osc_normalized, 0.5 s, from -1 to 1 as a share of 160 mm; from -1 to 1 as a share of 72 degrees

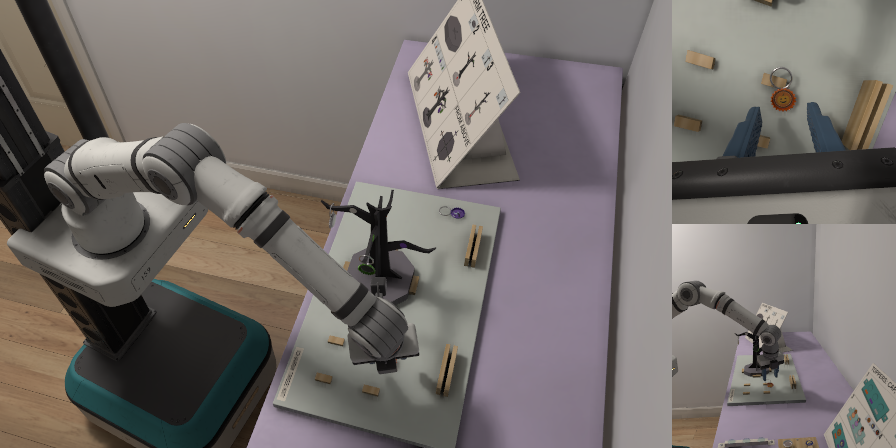R 713 -15 854, -7 29 -95, 84 53 10, 46. Base. Camera 947 -516 1915, -33 53 -78, 88 47 -6

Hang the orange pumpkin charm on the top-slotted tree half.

[-0.009, 0.028, -0.102, -0.006, -0.003, 0.000, 0.17, 0.000, 0.000, 0.000]
